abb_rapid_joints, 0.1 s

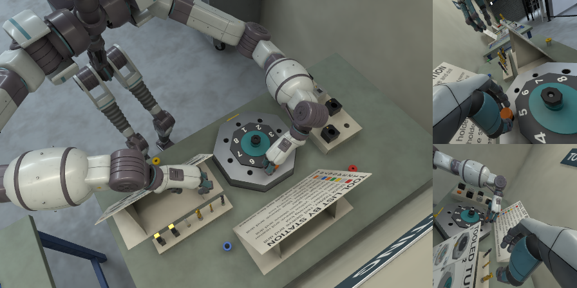R joints 135 55 -108 109 98 -47 3, 716 -157 291, 1 0 -100, 64 77 1, 46, tips 21 25 153, 34 91 155, 9 91 155. L joints 84 33 -49 75 90 -83 -60, 810 155 107, 0 0 -100, -1 100 0, 26, tips 22 -34 153, 34 -80 154, 9 -81 154. Torso joints 453. Base. Camera 1031 -276 1164, -37 28 -89, 71 70 -7
T_ROB_R: MoveAbsJ [135.5,55.1,-108.0,109.1,98.1,-47.5,2.6], vmax, fine, tool0;
T_ROB_R: g_MoveTo 45.9;
T_ROB_R: Set_thumb [20.8,24.8,153.0];
T_ROB_R: Set_index [34.0,91.1,155.0];
T_ROB_R: Set_middle [9.4,91.1,154.7];
T_ROB_L: MoveAbsJ [83.7,33.2,-48.8,74.6,90.3,-83.3,-59.6], vmax, fine, tool0;
T_ROB_L: g_MoveTo 26.0;
T_ROB_L: Set_thumb [21.8,-34.4,152.9];
T_ROB_L: Set_index [33.9,-80.3,154.3];
T_ROB_L: Set_middle [9.3,-81.1,154.4];
Set_torso [453.2];
Set_base [0.0,0.0,0.0];

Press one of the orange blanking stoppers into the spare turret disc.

T_ROB_R: Set_thumb [21.0,24.5,153.3];
T_ROB_R: Set_index [33.9,91.6,155.2];
T_ROB_L: MoveAbsJ [83.4,33.2,-48.7,74.6,90.3,-83.0,-60.1], vmax, fine, tool0;
T_ROB_L: g_MoveTo 11.5;
T_ROB_L: Set_thumb [22.4,-42.3,151.3];
T_ROB_L: Set_index [33.3,-76.6,153.3];
T_ROB_L: Set_middle [9.2,-77.5,153.5];
Set_base [0.1,0.0,0.0];
